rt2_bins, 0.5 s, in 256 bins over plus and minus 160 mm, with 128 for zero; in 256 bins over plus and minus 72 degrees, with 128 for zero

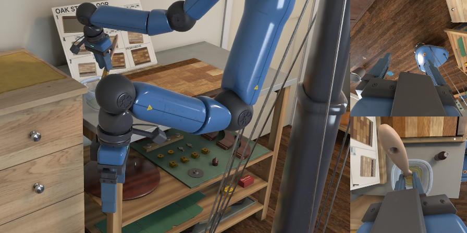R 564 -374 954, -21 -33 -92, -83 56 -1, 22. L 381 457 1008, 0 0 -100, 0 -100 0, 94. Base. Camera 232 1308 1626, 4 -89 -45, -99 -7 7

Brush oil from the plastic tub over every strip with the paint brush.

0 53 100 162 113 127 115 255 128 128 128 128 128 128 0 128 128 128
